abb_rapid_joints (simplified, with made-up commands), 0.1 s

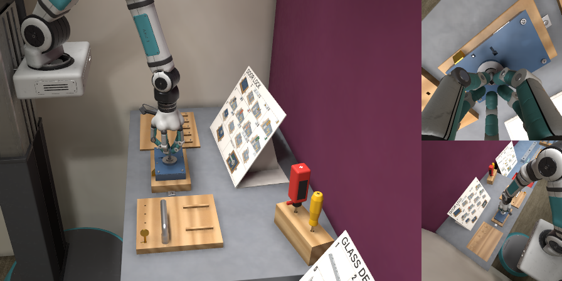R joints 24 36 127 3 17 -26, 425 -157 931, 1 1 -100, 100 -3 1, 17, tips 0 -17 147, 16 -5 147, 9 14 147, -10 13 146, -17 -5 147. Torso joints 826. Base. Camera 360 -1421 1713, 14 85 -51, 99 -15 2
MoveAbsJ [24.1,35.7,127.0,3.5,17.1,-25.6], v10, fine, tool0;
g_MoveTo 17.3;
Set_thumb [0.0,-16.9,146.6];
Set_index [16.2,-5.1,146.8];
Set_middle [9.4,13.6,146.6];
Set_ring [-9.7,13.3,146.1];
Set_little [-16.6,-5.2,146.5];
Set_torso [826.4];
Set_base [0.0,0.0,0.0];

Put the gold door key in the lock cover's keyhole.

g_MoveTo 32.1;
Set_thumb [0.0,-29.4,150.1];
Set_index [33.2,-11.1,151.3];
Set_middle [17.4,23.6,150.1];
Set_ring [-17.2,23.8,150.1];
Set_little [-31.6,-10.2,151.0];
Set_base [-0.1,0.0,0.0];
